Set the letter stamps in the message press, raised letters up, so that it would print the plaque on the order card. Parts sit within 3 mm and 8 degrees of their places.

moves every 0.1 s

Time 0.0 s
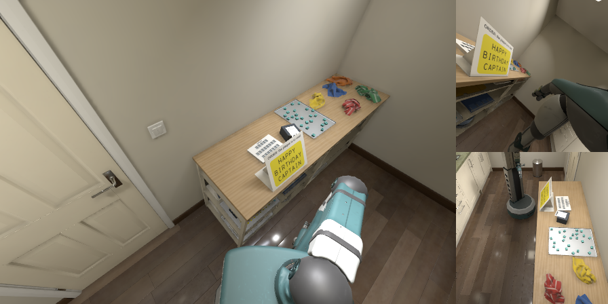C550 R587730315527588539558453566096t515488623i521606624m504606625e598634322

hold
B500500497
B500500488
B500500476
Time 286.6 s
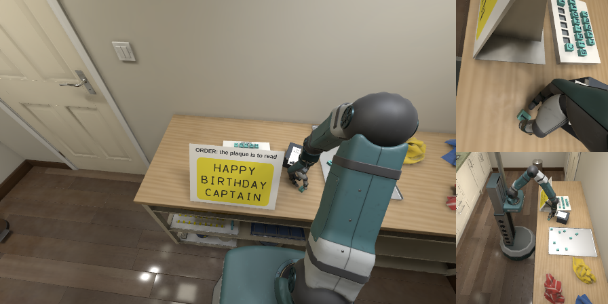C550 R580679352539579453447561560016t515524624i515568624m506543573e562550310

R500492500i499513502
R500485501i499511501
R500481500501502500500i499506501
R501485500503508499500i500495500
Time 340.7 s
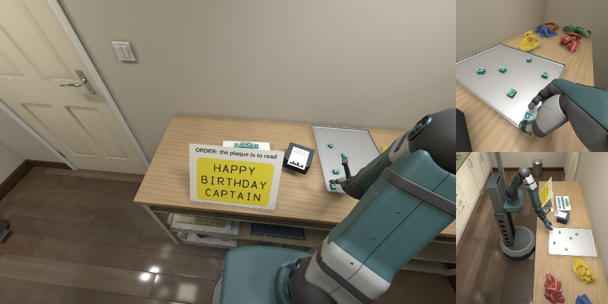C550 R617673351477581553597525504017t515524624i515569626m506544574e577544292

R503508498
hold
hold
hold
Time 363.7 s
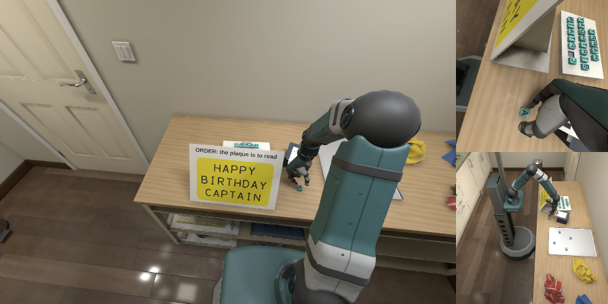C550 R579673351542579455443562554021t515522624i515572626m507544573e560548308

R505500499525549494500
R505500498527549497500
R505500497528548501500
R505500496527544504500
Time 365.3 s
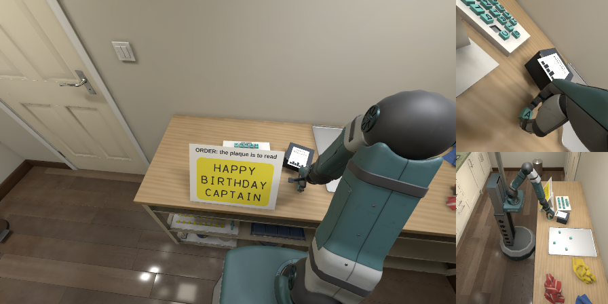C550 R580679351505598481521517596010t515528624i516562625m507544572e562543299

R500481500i501490497m500500497
R499473503m500500497
R494465512499499501500m500500497
R489459523499498502500m500500497
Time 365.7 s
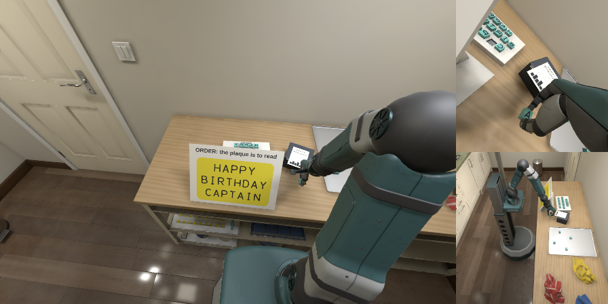C550 R579667354504598481520518596010t515528624i515562625m507544569e558538291

R481453535498497503500
R474452543497496504500m500500497
R467460545497496504500
R462474543497496504500m500500497
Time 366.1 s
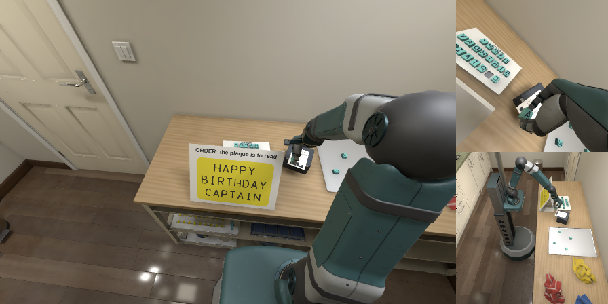C550 R568650371500597477514522596010t515528624i515562625m507544566e553536287

R457493538497496504500
R454508534497496504500t501510497m500501498
R450526529496496503500
R449539525497496503500
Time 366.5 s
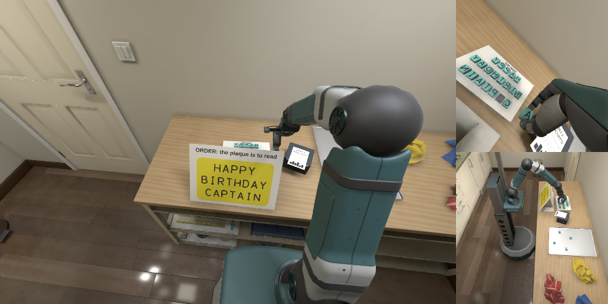C550 R549655384497596471507529596011t515528624i515562625m507545563e549541299

R454544518498496502500
R464541511498497502500
R478530505
R490519502
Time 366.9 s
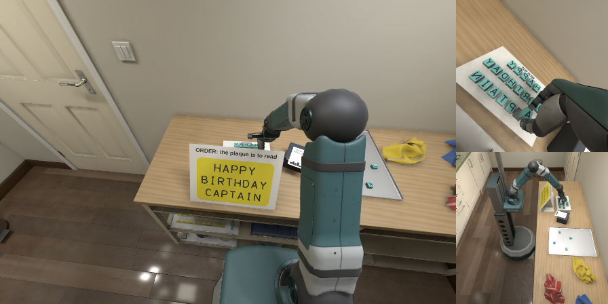C550 R537669388496595468503532595011t515528624i515562625m507545563e544550312

R497511500
R499506499
R499503499
hold
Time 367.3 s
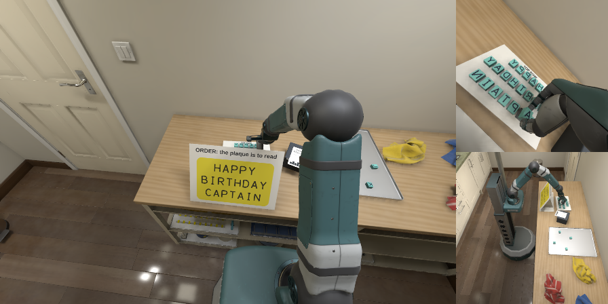C550 R536672388496595469503531595011t515528624i515562625m507545563e544551313

hold
hold
R500502500503500500500
R499504499505500500500
R499506499504500500500
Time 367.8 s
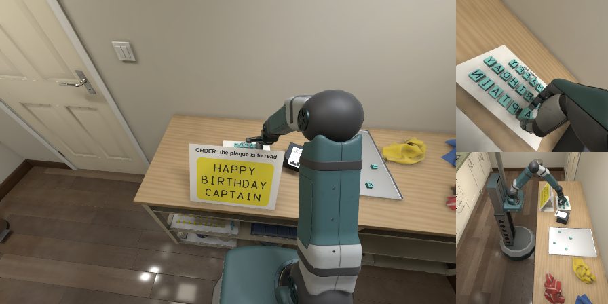C550 R536672388496596473503528596011t515528624i515562625m507545563e544551313

R500507499502500500500
R500507500
R500506500
R501503501
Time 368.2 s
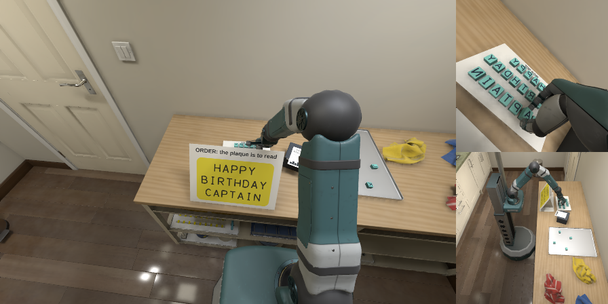C550 R536675388496597474503526597011t515528624i515562625m507545563e543552314

R503501502
R502500501501500500500
R501501500
R500501499503500500500
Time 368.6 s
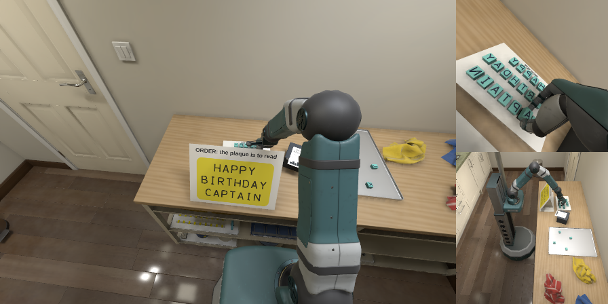C550 R537676389496597475503525597011t515528624i515562625m507545563e544552315

R501501499504500500500
R500501498503500500500
R500502499503500500500
R500502499
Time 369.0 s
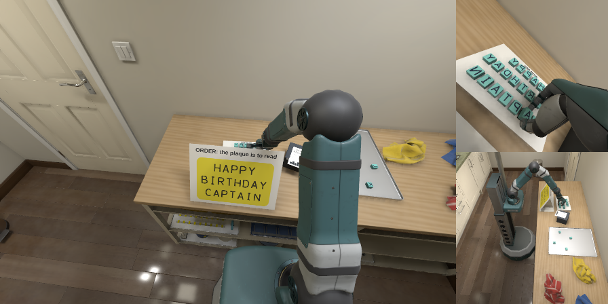C550 R536676388496598480503520598011t515527624i515562625m507545563e544552314

R500501499501500500500t500508498i501493498
Rt500503500i500498500
R500501499t500499500i500501500
Rt500497500i500503500
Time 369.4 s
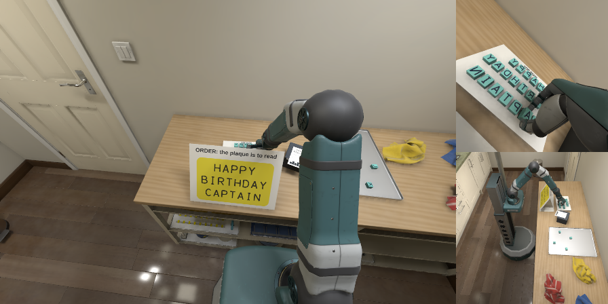C550 R536676388496598481503519598012t515526624i515562625m507545563e544551314

Rt500497500i500504500
hold
hold
Rt500501500i499504501
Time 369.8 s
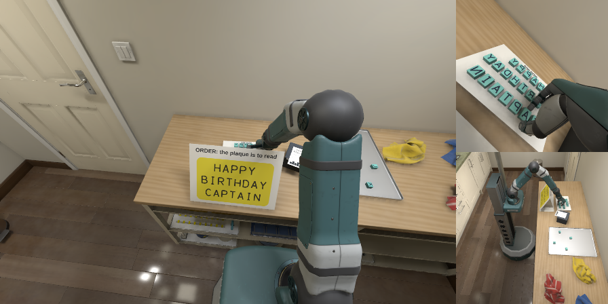C550 R536676388496598481503519598016t515524624i516564625m507545563e544551314

Rt500502500
Ri499505501
hold
hold
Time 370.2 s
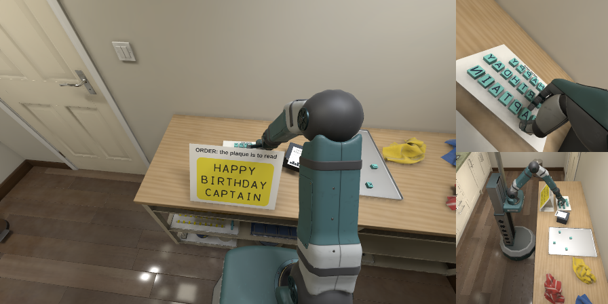C550 R536676388496598481503519598014t515525624i515564625m507545563e544551314

R500496500i499505501
R500489501i499506501
R501478502i500504500m500500502
R504470503t500495500i501505500m500499505
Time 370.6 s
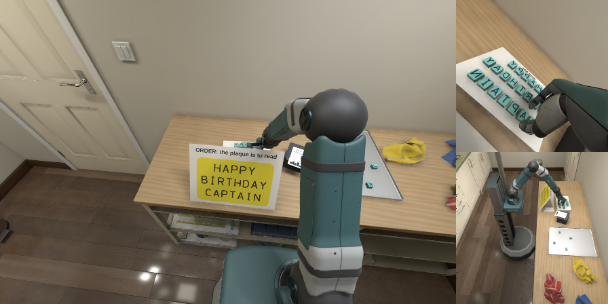C550 R536672388496598481503519598017t515525624i514570626m507545564e544549311

R514466509500501499500t500489500i501509499m499500506
R523466512499502499500i500508500m499500506
R524464500499501498500m499500505
R517463483499499498500m500499504
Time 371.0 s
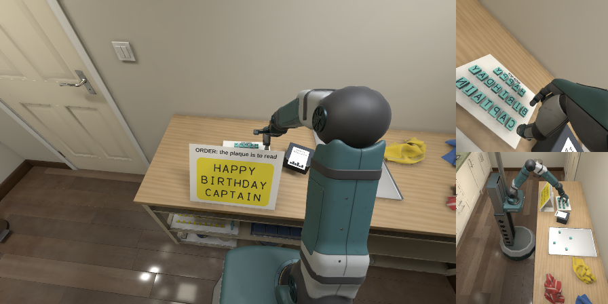C550 R544658390497598480505520598031t515516624i515578626m506545571e546544304

R509471477499498498500i500501500m500499503
R503483481499498499500
R500494491
hold
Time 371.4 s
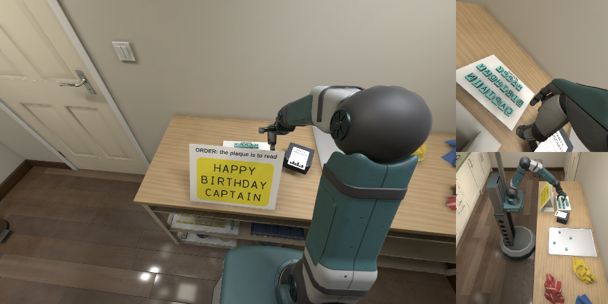C550 R546649383499598480503520598032t515515624i515579626m506544574e547539295

hold
hold
hold
hold
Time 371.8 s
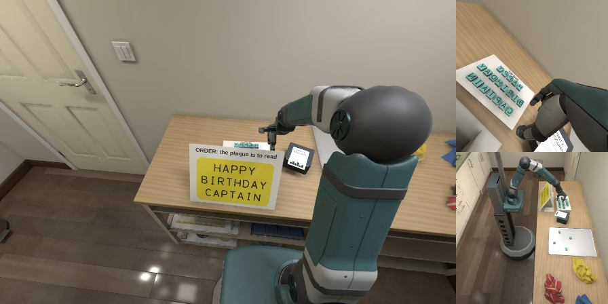C550 R546649383499598479503521598032t515514624i515579626m506544574e547539295

hold
hold
hold
hold
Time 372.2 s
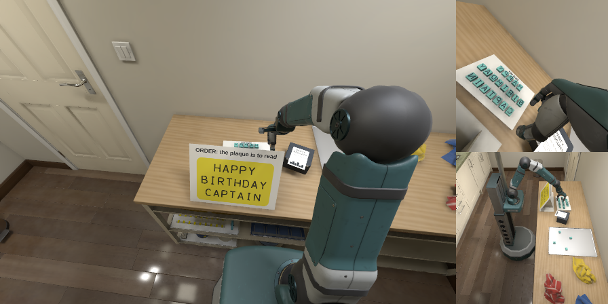C550 R546649383499598479503521598032t515514624i515579626m506544574e547539295

hold
hold
hold
hold
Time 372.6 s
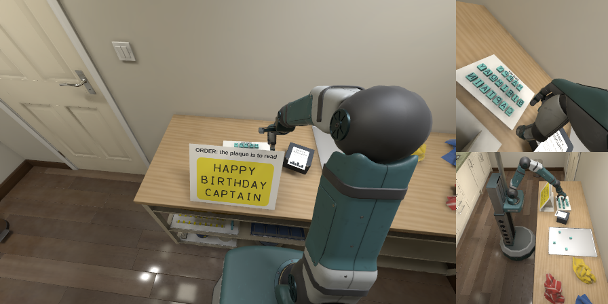C550 R546649383499598479503521598032t515514624i515579626m506544574e547539295

done
